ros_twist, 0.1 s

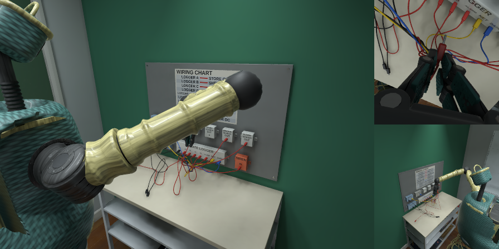R 732 -165 275, 11 3 -99, 22 -98 -1, 11. Camera -180 -747 766, 79 52 -34, 54 -84 -2

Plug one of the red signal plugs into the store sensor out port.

twist: {linear: {x: 0.124, y: -0.150, z: 0.053}, angular: {x: 0.00, y: 0.00, z: -0.56}}
gripper: {position: 0.005}
